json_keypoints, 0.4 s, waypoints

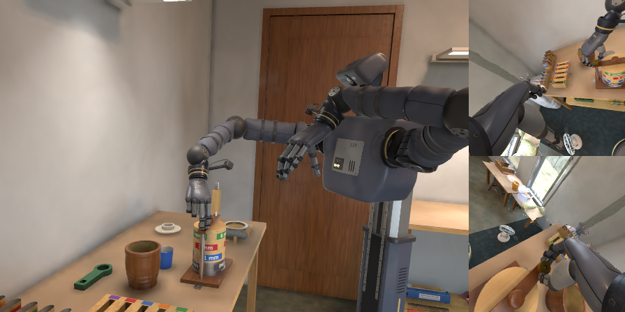R 576 -86 192, 0 -1 -100, 25 97 -1, 21, tips 14 28 124, 24 63 125, 7 64 126, -10 43 56, -22 42 51. L 400 143 383, 0 0 -100, -100 0 0, 96, tips 15 12 123, 21 -106 124, 4 -106 125, -13 -107 122, -28 -104 102. Base. Camera 914 846 528, -42 -90 -12, -91 42 4
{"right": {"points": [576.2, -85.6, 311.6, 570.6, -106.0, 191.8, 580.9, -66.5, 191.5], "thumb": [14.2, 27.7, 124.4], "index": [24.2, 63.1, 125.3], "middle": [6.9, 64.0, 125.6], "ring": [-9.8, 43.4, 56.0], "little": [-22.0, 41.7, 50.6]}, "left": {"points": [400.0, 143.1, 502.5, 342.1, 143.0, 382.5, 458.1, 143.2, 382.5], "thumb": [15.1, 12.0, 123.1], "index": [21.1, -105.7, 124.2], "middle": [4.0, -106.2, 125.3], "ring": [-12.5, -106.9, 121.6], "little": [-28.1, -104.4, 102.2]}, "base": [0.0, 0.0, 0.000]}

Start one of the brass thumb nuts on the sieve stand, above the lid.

{"right": {"points": [576.1, -86.3, 309.6, 567.8, -96.3, 189.6, 585.4, -76.7, 189.7], "thumb": [18.3, 52.6, 116.4], "index": [21.4, 51.1, 121.3], "middle": [5.9, 50.1, 119.6], "ring": [-9.9, 43.5, 55.9], "little": [-21.0, 40.3, 51.8]}, "left": {"points": [400.8, 143.4, 502.4, 342.8, 143.4, 382.4, 458.8, 143.5, 382.4]}, "base": [0.7, 0.0, -0.001]}
